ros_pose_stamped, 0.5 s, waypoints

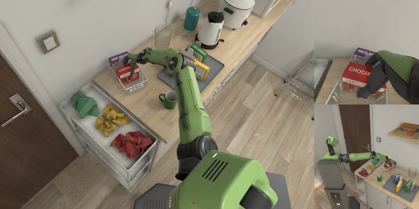R 412 -732 114, 28 20 -94, 55 -84 -1, 78, tips 15 0 125, 24 93 125, 7 94 125, -10 40 66. Base. Camera 231 51 1049, -2 -52 -85, -99 -13 10
pose: {position: {x: 0.4119, y: -0.7318, z: 0.1136}, orientation: {x: -0.944, y: -0.281, z: -0.165, w: 0.057}}
gripper: {position: 0.0782}
thumb: {thumb_x: 0.0146, thumb_y: 0.0004, thumb_z: 0.1247}
index: {index_x: 0.0238, index_y: 0.0929, index_z: 0.1255}
middle: {middle_x: 0.0066, middle_y: 0.0943, middle_z: 0.1253}
ring: {ring_x: -0.0099, ring_y: 0.0403, ring_z: 0.0658}
base: {forward: 0.0000, left: 0.0000, turn_left: 0.000}

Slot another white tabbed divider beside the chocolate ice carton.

pose: {position: {x: 0.4127, y: -0.7334, z: 0.1328}, orientation: {x: -0.944, y: -0.281, z: -0.165, w: 0.057}}
gripper: {position: 0.0773}
thumb: {thumb_x: 0.0144, thumb_y: -0.0003, thumb_z: 0.1240}
index: {index_x: 0.0238, index_y: 0.0927, index_z: 0.1254}
middle: {middle_x: 0.0064, middle_y: 0.0923, middle_z: 0.1255}
ring: {ring_x: -0.0099, ring_y: 0.0403, ring_z: 0.0659}
